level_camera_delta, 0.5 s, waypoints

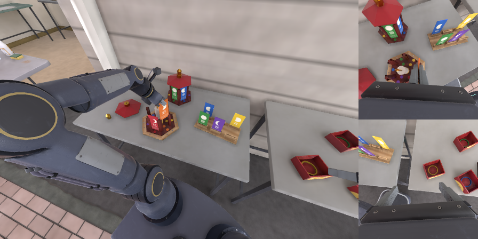R 514 395 110, 8 86 50, 99 0 -16, 110. L -79 446 467, 40 85 35, 66 0 -75, 2. Camera 674, 0 78 63, 100 0 0

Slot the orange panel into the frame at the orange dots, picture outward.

R500500500500500500500 L498545499502500498498
